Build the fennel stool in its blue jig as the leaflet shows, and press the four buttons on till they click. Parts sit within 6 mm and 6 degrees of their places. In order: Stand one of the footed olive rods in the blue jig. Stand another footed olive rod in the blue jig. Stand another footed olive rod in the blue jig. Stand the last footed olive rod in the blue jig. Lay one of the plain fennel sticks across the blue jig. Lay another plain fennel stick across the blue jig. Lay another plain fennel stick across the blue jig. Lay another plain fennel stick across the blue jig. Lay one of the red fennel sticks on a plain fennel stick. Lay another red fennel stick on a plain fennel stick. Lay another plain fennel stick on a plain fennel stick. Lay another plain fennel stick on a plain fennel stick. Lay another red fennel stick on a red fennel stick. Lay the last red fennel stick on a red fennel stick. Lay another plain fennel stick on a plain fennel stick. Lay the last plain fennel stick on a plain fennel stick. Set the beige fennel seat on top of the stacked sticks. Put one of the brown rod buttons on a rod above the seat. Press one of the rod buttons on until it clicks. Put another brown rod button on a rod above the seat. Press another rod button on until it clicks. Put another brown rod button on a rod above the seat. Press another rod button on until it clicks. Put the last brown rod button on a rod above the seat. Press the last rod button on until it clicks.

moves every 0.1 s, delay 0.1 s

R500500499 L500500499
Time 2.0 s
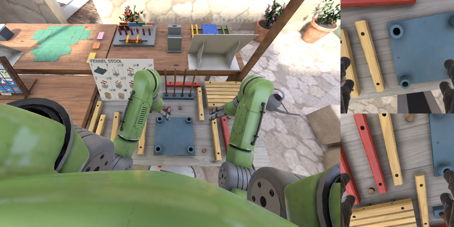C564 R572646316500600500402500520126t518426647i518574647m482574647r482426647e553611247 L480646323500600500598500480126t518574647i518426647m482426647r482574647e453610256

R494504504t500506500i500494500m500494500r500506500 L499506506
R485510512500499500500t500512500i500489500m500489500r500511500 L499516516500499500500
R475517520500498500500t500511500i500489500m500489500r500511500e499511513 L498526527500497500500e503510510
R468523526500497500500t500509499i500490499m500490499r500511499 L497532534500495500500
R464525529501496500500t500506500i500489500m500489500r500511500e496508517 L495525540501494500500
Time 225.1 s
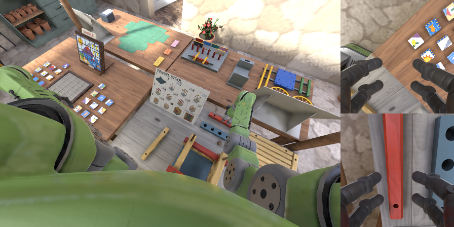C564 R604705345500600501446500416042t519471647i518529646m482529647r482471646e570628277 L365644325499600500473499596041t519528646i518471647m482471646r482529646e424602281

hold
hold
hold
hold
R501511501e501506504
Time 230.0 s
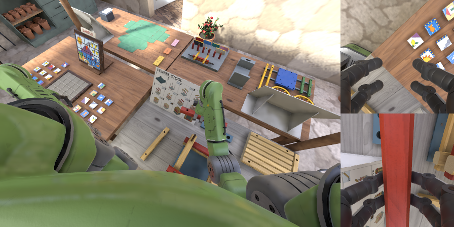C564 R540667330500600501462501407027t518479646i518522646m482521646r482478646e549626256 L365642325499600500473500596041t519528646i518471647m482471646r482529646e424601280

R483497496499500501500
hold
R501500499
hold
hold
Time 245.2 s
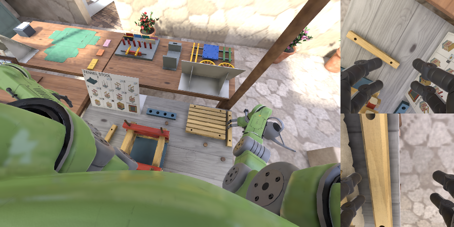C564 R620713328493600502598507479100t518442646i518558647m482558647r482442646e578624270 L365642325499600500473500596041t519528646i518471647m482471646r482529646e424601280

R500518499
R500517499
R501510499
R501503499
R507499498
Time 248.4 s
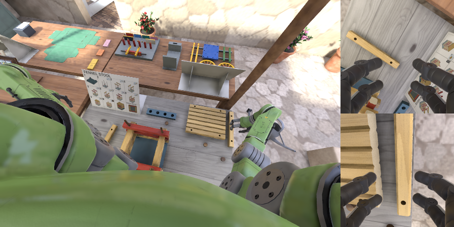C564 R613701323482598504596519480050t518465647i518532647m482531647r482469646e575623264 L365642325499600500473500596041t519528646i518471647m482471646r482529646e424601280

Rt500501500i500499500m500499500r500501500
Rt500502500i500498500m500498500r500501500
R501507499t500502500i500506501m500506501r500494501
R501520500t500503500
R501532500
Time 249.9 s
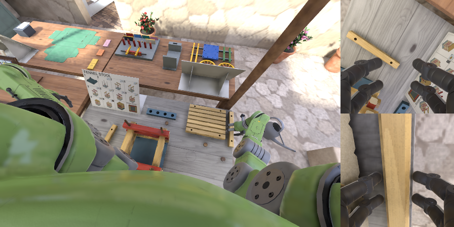C564 R613720323481598504596519480041t518472647i518529646m482529646r482472646e579626268 L365642325499600500473500596041t519528646i518471647m482471646r482529646e424601280

Rt500505500m500496500r500504500
Rt500505500i500495500m500496500r500504500
Rt500501500i500501500m500496500r500504500
Rm500501500r500504500
Rt500509497i500487496m500489497r500510497
Rt500522491i500469487m500471488r500528488
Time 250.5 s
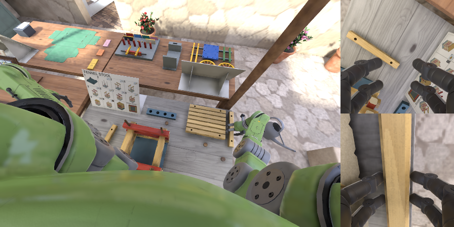C564 R613720323481598504596519480033t518477647i518526647m482526647r482477647e579626268 L365642325499600500473500596041t519528646i518471647m482471646r482529646e424601280

Rt500532484i500456476m500456476r500541477
Rt500533483i500455474m500455474r500542475
Rt500532484
Rt500531484r500541476
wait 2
R500494499
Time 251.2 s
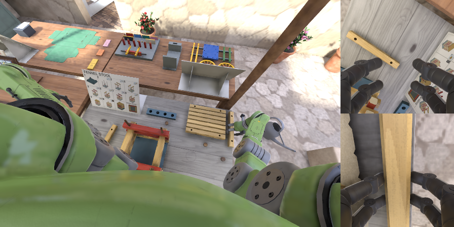C564 R613720323481598504596519480027t518480646i518523646m482523646r482480645e579626268 L365642325499600500473500596041t519528646i518471647m482471646r482529646e424601280

R500486499
R497473499
R492461499
R482455500
R473456502
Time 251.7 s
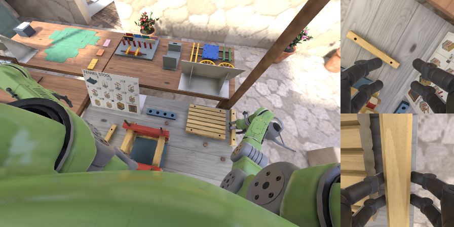C564 R611707323482598504596519479027t518480646i518523646m482523646r482480645e575625265 L365642325499600500473500596041t519528646i518471647m482471646r482529646e424601280

R465460507
R460466513
R457471517
R457474518e487493501
R462479516e489492501 Le500500500
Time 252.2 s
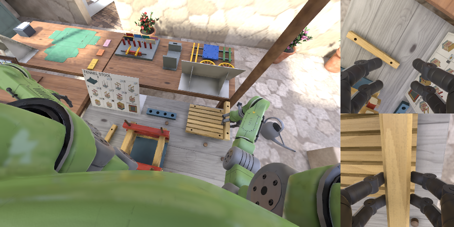C564 R594690328482598504596518479027t518480646i518523646m482523646r482480645e565623260 L365642325499600500473500596041t519528646i518471647m482471646r482529646e424601280

R470484511
R481491505
R492496501501500501500
hold
hold
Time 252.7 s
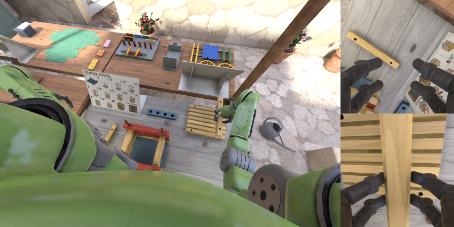C564 R581685333482598504596519480027t518480646i518523646m482523646r482480645e561622260 L365643325499600500473500596041t519528646i518471647m482471646r482529646e424602280

hold
hold
R501499500
hold
hold
hold
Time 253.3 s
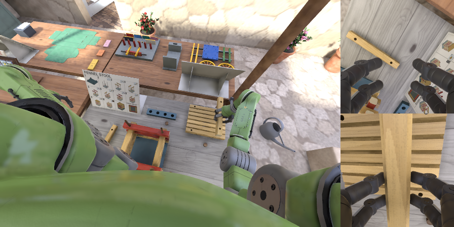C564 R581684334481598504596519480027t518480646i518523646m482523646r482480645e561622260 L365643325499600500473500596041t519528646i518471647m482471646r482529646e424602280

B498501500
B491505500
B482511500
B473518500
B466523500
B458527500
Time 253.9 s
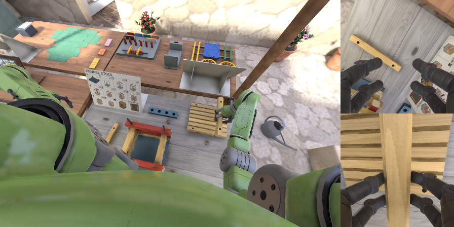C564 R580685332481598504596520480027t518480646i518523646m482523646r482480645e559622258 L364642324498600500473500596041t519528646i518471647m482471646r482529646e422602278

B452530500
B447534500
R501500500 B444536499
B442538499
B441538500
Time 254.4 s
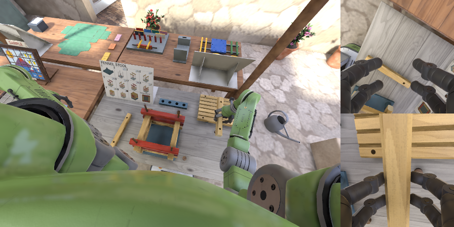C564 R581684333481598504596519480027t518480646i518523646m482523646r482480645e559622257 L364643325499600500473499596041t519528646i518471647m482471646r482529646e421602277

Rt500530485m500455473r500540477 B441538500
B444536500
B447534500
B452531500
B458527500
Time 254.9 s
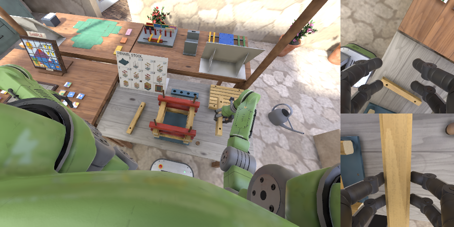C564 R582684334481598505596519480027t518480646i518523646m482523646r482480645e562622261 L365643325499600500473499596041t519528646i518471647m482471646r482529646e425602281

B465522500
B472517500
B481512500
B490507500
R502501501
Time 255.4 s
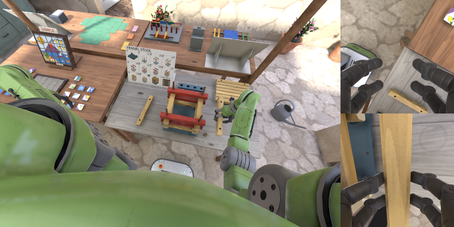C563 R582684334481598505596519480027t518480646i518523646m482523646r482480645e563622262 L365643325499600501473499596041t519528646i518471647m482471646r482529646e426602281

hold
hold
hold
hold
hold
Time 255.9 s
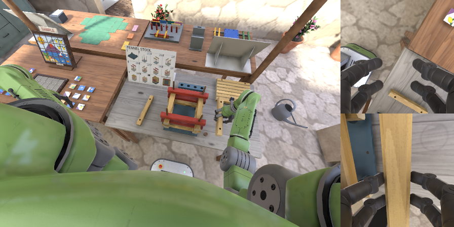C564 R581685333481598504596519480027t518480646i518523646m482523646r482480645e561622260 L365643325499600500473500596041t519528646i518471647m482471646r482529646e424602279

hold
hold
hold
R495487501
R489472502
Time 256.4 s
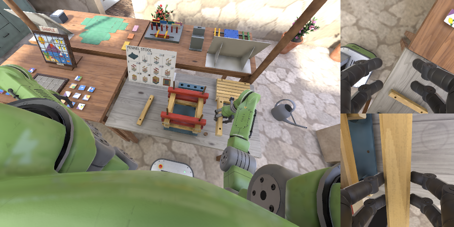C564 R581685334481598504596519480027t518480646i518523646m482523646r482480645e562622261 L365643325499600500473500596041t519528646i518471647m482471646r482529646e424602280

R483459503
R479453504
R477450506
R476451506
R475452507
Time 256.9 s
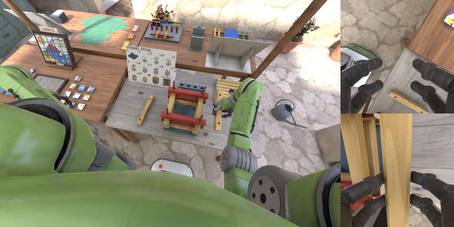C564 R572664336482598505596519480027t518480646i518523646m482523646r482480645e559615261 L365643325499600500473500596041t519528646i518471647m482471646r482529646e424602280

R472454508 L501499499
R467459509
R464467509
R467481508
R474494506
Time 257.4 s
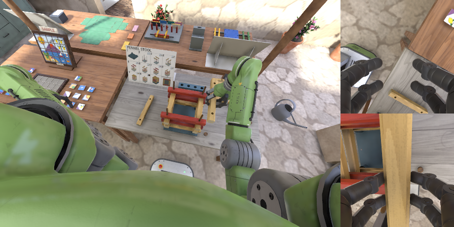C564 R558644340482598505596519480027t518480646i518523646m482523646r482480645e556605265 L365643325499600500473500596041t519528646i518471647m482471646r482529646e424602280

R486500502
R496499500
hold
hold
R500507499500500497500
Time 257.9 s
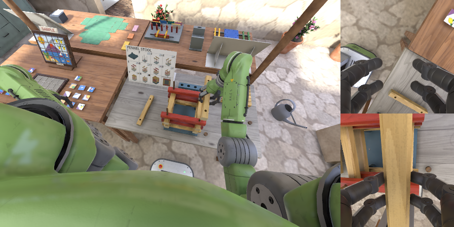C564 R549641343481598504596519480027t518480646i518523646m482523646r482480645e554605267 L365643325499600500473500596041t519528646i518471647m482471646r482529646e425602280

R499513499499500494500
R499513499
R500509500
R501507499
R501505498
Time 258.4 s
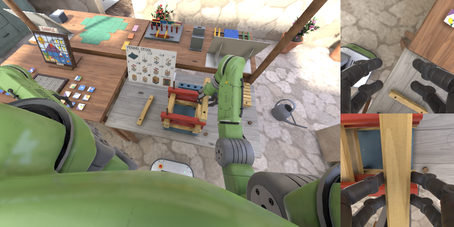C564 R549646343487599503597514479027t518480646i518523646m482523646r482480645e553607267 L365643325499600500473500596041t519528646i518471647m482471646r482529646e425602280

R501503498
hold
hold
hold
R501512498
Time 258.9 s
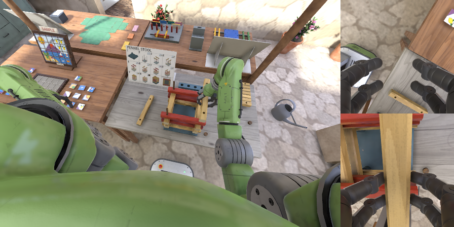C564 R548648343487599503597514479027t518480646i518523646m482523646r482480645e553608267 L365643325499600500473500596041t519528646i518471647m482471646r482529646e424602280

R501525498500500499500
R501535498
R500535498
R500528498
R500518498
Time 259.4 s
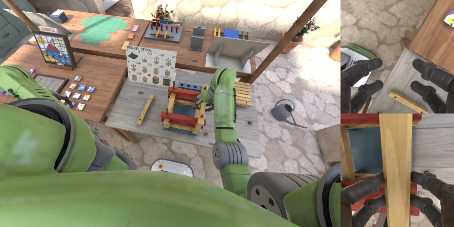C564 R548663342487599503597513479027t518480646i518523646m482523646r482480645e553615265 L365643325499600500473500596041t519528646i518471647m482471646r482529646e424602280

R501508499
hold
hold
Rt500530486i500455474m500455472
Rt500523490i500464482m500464481r500532485 L503500500
Rt500508498i500487496m500486496r500512497 L512507505500497500500
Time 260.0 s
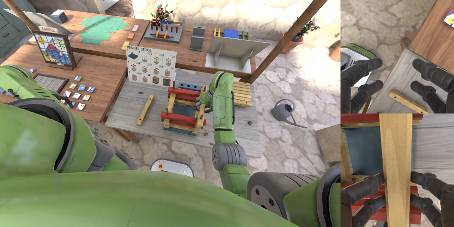C564 R548666343487599503597513479027t518480646i518523646m482523646r482480645e553618265 L365643325499600500473500596041t519528646i518471647m482471646r482529646e424602280

Rt500499500i500501500m500500501r500500501 L522515511500494500500
Rt500499500i500501500m500501500r500499500 L532522517500491500500
R501499498t500499500i500501500m500501500r500499500 L538526521500488500500
R501492498t500499499i500501500m500501499r500499499 L542528523500486500500
R501484499t500494500i500505500m500505500r500495500 L542527523501485500500
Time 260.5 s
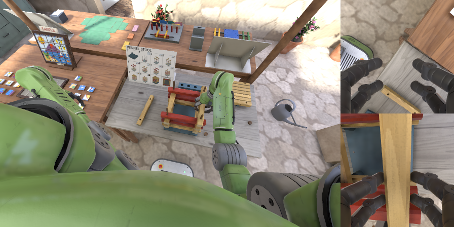C564 R549666343488599503597513479032t518477646i518526646m482525647r482477646e553617265 L375650331499600500464500593041t519528646i518471647m482471646r482529646e431609280

R507478499500502500500t500486500i500512500m500512500r500487500 L541526523501484499500
R516477498500505499500t500483500i500516500m500516500r500483500 L541527523501484499500
R532481498499512498500t500482500i500518500m500518500r500481500 L542527524501483499500
R547488498499520498500t500483500i500518500m500518500r500481500 L542526523501482500500
R556494499498525497500t500483500i500517500m500518500r500482500 L542525523501482500500
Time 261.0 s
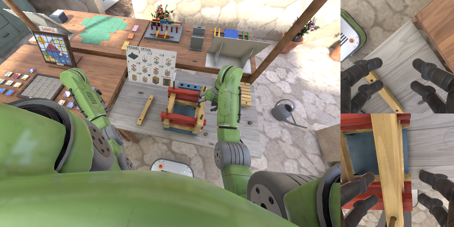C564 R555656342489599504595511471066t518459646i518541647m482541647r482460646e554613265 L398667345499600500437500577041t519528646i518471647m482471646r482529646e439621281

R557499500497527497500t500489500m500511500 L542525523501482500500
R557502502497528496500r500493500 L542526523501483499500
R556503502497528496500 L543526523501483499500
R556504502497527497500 L542526523501484500500
R555504501497525497500 L542526523501485500500
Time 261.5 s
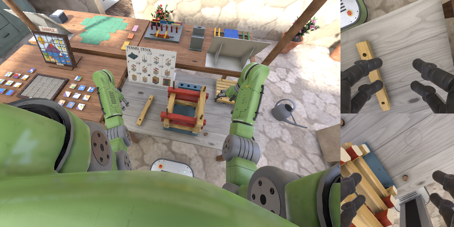C564 R584656343496600503571505430099t518442646i518558647m482557647r482442646e562612270 L420681357499600499416500554041t519528646i518471647m482471646r482529646e445628285

R545503500498519497500 L542526522501486499500
R533503499499512498500 L542525522501488499500
R517502498500505499500 L540526522502492500500
R505500498 L538526520502496500500
L530523515
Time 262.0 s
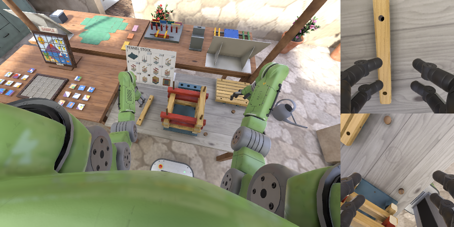C564 R604658343499600500547500412099t518442646i518558647m482557647r482442646e570610276 L442695370499600499406499533041t519528646i518471647m482471646r482529646e450630293

R499498499 L520517511
L509509506501500499500
hold
hold
hold
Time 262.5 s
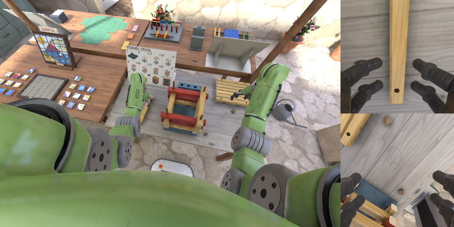C564 R605658343499600500547500412099t518442646i518558647m482557647r482442646e571611275 L452703375500600500405500532041t519528646i518471647m482471646r482529646e453630298

L500499499
hold
L499500499
R498499500
R498499499
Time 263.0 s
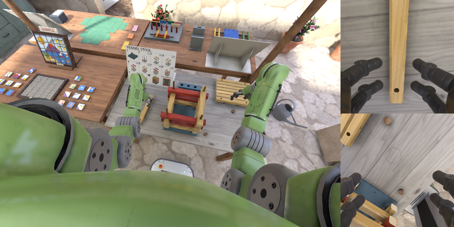C564 R605658343499600500548500412099t518442646i518558647m482557647r482442646e571610276 L451703375500600500405500532041t519528646i518471647m482471646r482529646e453630298

hold
hold
hold
L500511499
L500525499
L500536499
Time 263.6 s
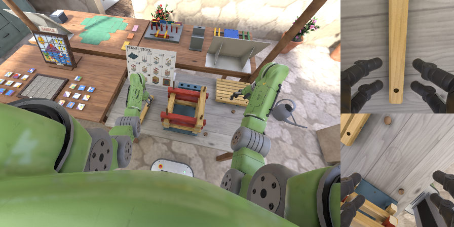C564 R604657343499600500548501412099t518442646i518558647m482557647r482442646e570611276 L451705375500600500405500532041t519528646i518471647m482471646r482529646e453630298

L500538499
L500532499
L500521499
L500510499
hold
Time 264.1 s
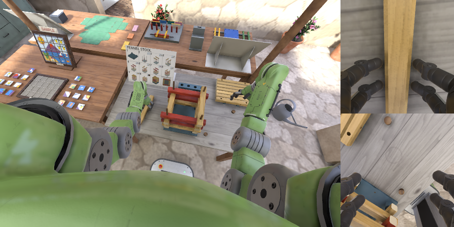C564 R604658343499600500548500412099t518442646i518558647m482557647r482442646e570611275 L452721375500600500405500532041t519528646i518471647m482471646r482529646e453629303

hold
hold
Lt500498500i500503500m500502500r500498500
Lt500496500i500505500m500505500r500496500
Li500505500r500496500
